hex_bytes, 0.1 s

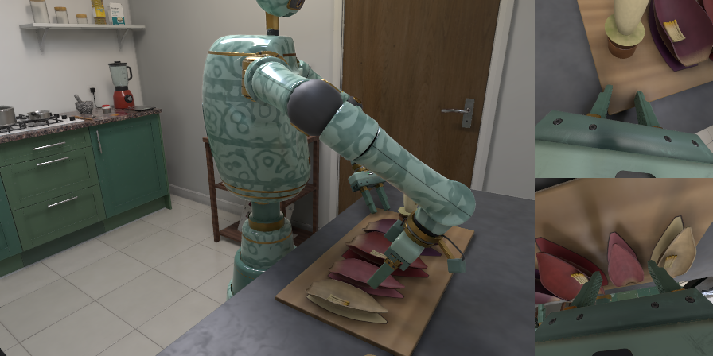R 226 454 668, -39 86 31, -61 1 -79, 80. L 329 486 1051, 27 76 -59, -91 0 -41, 40. Base. Camera 512, -1 34 94, 100 4 0

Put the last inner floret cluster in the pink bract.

7DC7FD7AD80681C7FD452800800800800800800A32800800800
